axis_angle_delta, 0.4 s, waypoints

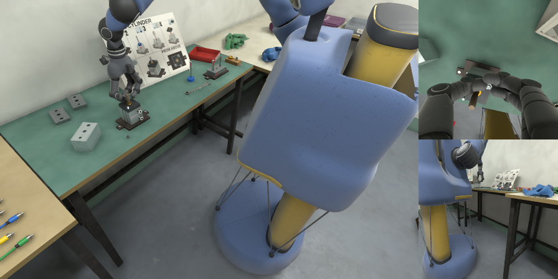R 641 223 891, 1 0 -100, 7 -100 0, 0, tips 0 -13 159, 15 -1 156, -15 16 161. Base. Camera -19 752 1420, 33 -64 -69, -87 -49 4

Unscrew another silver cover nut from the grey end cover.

position: -0.2 -0.5 0.0; rotation: 0.02 0.00 -1.00 27.0; gripper: 1.1; thumb: 0.0 -0.7 0.0; index: 0.0 1.3 0.2; middle: 0.0 0.6 0.0
base: 0.0 0.0 0.0
